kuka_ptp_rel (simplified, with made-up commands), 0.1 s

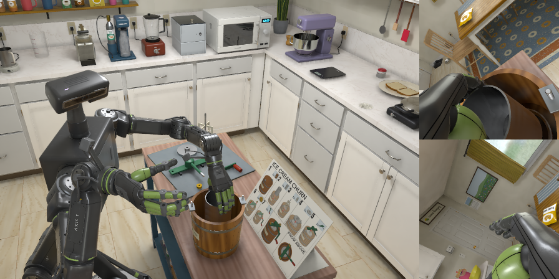R joints 55 67 13 128 38 -90 127, 409 -438 1454, 95 26 15, 27 -96 -4, 96, tips 15 -12 123, 21 106 124, 4 106 125, -13 107 122, -28 104 102. L joints 73 22 -65 92 75 -71 -2, 500 -27 1020, 0 0 -100, -40 92 0, 96, tips 15 11 123, 21 -106 124, 4 -104 126, -12 -101 122, -28 -101 104. Torso joints 451. Base. Camera 489 -1047 1946, -1 84 -54, 100 3 1

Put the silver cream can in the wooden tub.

L: PTP_REL {A1 -1.11, A2 0.29, A3 -0.42, A4 0.45, A5 -1.04, A6 1.05, A7 -0.09}
L: GRIP(85.7)
